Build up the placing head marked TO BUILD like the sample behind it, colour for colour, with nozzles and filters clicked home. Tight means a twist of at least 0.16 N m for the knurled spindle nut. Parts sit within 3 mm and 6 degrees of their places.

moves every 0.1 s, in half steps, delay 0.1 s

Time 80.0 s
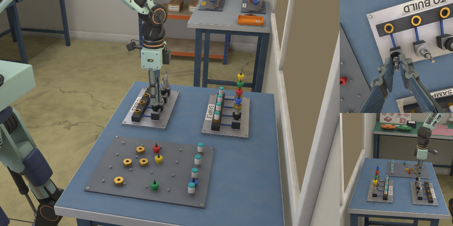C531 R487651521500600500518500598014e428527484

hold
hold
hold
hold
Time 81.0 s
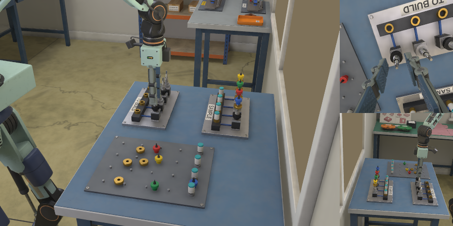C531 R486647521500600500518500598037e427526484

R497448486499484501500
R496452470499470501500
R490476451500464500500
R487500436500462500500e481492451
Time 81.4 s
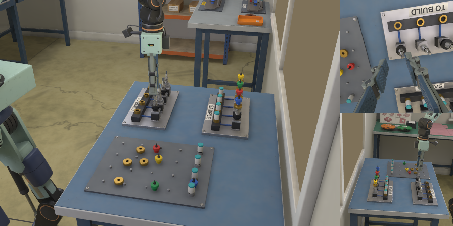C531 R486637516500600500503500600037e421521481

R487514431500462500500
R487520431500462500500
R485524432500462500500
R487526434499464501500
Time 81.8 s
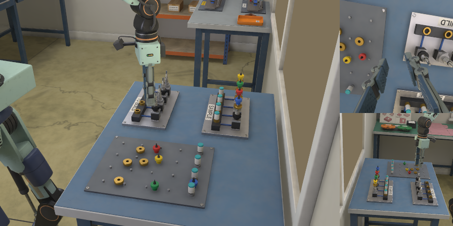C531 R482640501501600500474500597037e418520471

R487528434499464501500
R487532436500462500500
R487534436500462500500
R488536441500462500500
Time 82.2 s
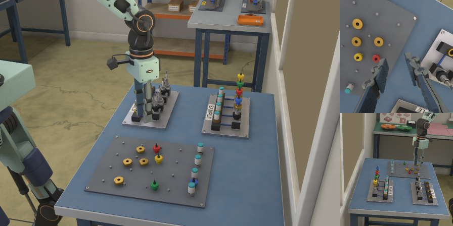C531 R480646489500600500451500587037e416522461

R490536451499464499500
R491534460499464499500e503522463
R494530475499464501500
R497522486499466501500
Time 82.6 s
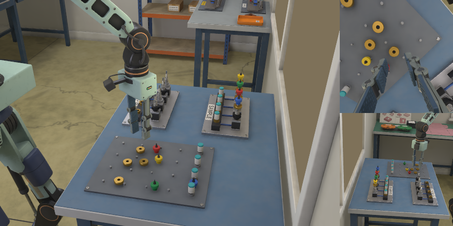C531 R477653478500600500428500570037e416526452

R499512496499478499500
hold
R500500500500500500500
hold
